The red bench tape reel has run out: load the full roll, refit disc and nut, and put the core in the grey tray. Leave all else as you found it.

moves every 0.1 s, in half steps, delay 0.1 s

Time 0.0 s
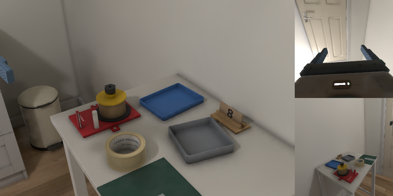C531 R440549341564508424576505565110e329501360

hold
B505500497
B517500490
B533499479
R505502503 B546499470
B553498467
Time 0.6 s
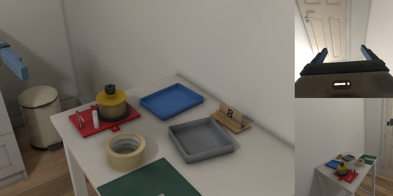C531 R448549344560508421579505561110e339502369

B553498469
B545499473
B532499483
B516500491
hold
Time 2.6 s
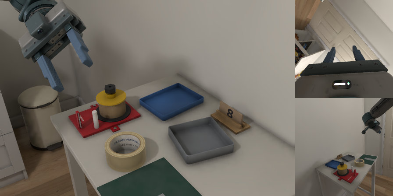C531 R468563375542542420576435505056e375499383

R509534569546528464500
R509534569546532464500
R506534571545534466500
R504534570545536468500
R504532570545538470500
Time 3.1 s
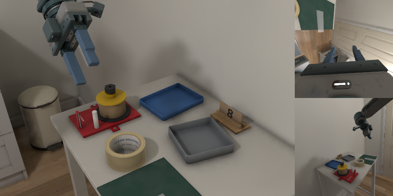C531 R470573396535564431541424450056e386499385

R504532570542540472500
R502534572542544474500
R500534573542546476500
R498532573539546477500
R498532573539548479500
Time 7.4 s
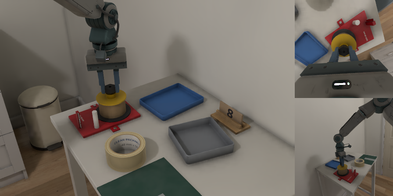C531 R470626468500600500402500482030e429519407

R500500500500420502500e524508480
R500500500500404502500
R500500500500398502500
R500498500500396502500e527516475
R500498500500396502500
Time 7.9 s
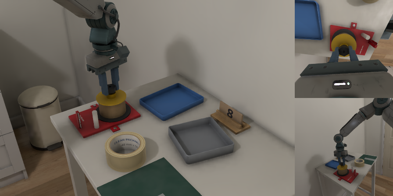C531 R470626468501600500442500418030e435521401

R500498500500396502500
R500498500500396502500e531518476
R500498500500396502500
R500498500500396502500
R500498498498398502500e531526478
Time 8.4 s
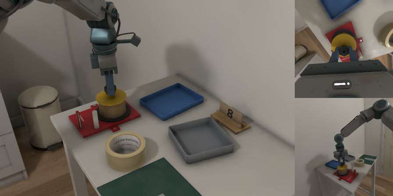C531 R470626468501600500536500407030e443526395

R500498498498398502500
R500498498498396502500
R500498498498396502500e533530480
R500498498498396502500
R500498498498396500500
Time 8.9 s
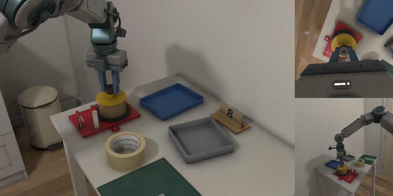C531 R470626468500600501597500478030e451533389

R502496498498396500500e528534483
R502496498498396500500
R502496498498396500500
R502496498498396500500e525534489
R502496498498396500500
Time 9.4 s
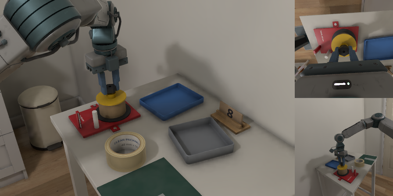C531 R469626468500600500573500569030e458543384

R502496498498396500500
R502496498498396500500e520534492
R504496499498396500500
R504496499500404500500
R504496499500440500500e509518498
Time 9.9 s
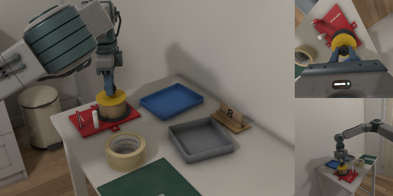C531 R469626468500600500484500599030e463551382

hold
hold
R504496499500500498500
hold
hold
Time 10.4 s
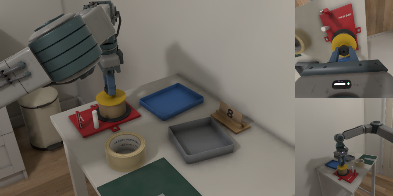C531 R469626468500600500467500594030e464553382

R500500498500500500500
hold
hold
hold
R500500500500500500500
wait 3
R500500500500500500500
hold
hold
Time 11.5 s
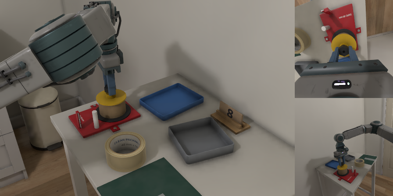C531 R469626468500600500465500594030e464553382

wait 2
R500500500500502500518
hold
R500500500500500500500
hold
R500500500500518500500
